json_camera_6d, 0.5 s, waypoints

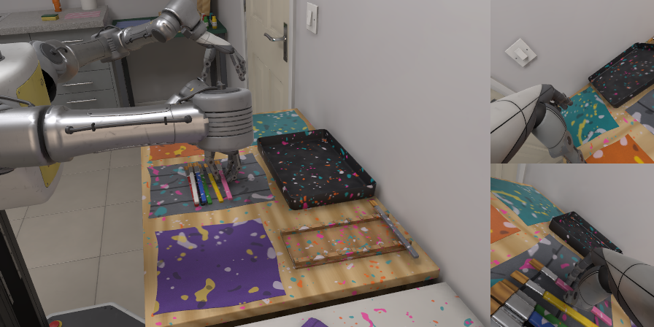R -62 33 1180, 4 87 49, 96 -17 23, 8, tips 16 38 135, 25 62 136, 7 61 135, -11 60 131. L -71 -266 1326, 4 87 49, -97 14 -18, 104, tips 9 10 133, 25 -112 135, 7 -113 135, -11 -113 131. Base. Camera 1427, -4 -87 -49
{"right": {"position": [-0.062, 0.033, 1.180], "rotation": [-0.287, -0.460, 0.840, 0.957, -0.172, 0.233], "gripper": 0.008, "thumb": [0.016, 0.038, 0.135], "index": [0.025, 0.062, 0.136], "middle": [0.007, 0.061, 0.135], "ring": [-0.011, 0.060, 0.131]}, "left": {"position": [-0.071, -0.266, 1.326], "rotation": [0.224, 0.472, -0.853, -0.974, 0.143, -0.177], "gripper": 0.104, "thumb": [0.009, 0.010, 0.133], "index": [0.025, -0.112, 0.135], "middle": [0.007, -0.113, 0.135], "ring": [-0.011, -0.113, 0.131]}, "base": [0.000, 0.000, 0.000]}

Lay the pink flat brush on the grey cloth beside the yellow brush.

{"right": {"position": [-0.073, 0.035, 1.178], "rotation": [-0.288, -0.460, 0.840, 0.957, -0.173, 0.233], "gripper": 0.000, "thumb": [0.018, 0.050, 0.131], "index": [0.024, 0.055, 0.133], "middle": [0.007, 0.060, 0.134], "ring": [-0.011, 0.058, 0.131]}, "left": {"position": [-0.071, -0.266, 1.326], "rotation": [0.224, 0.472, -0.852, -0.974, 0.143, -0.177], "gripper": 0.104, "thumb": [0.009, 0.010, 0.133], "index": [0.025, -0.112, 0.135], "middle": [0.007, -0.113, 0.135], "ring": [-0.011, -0.113, 0.131]}, "base": [0.000, 0.000, 0.000]}
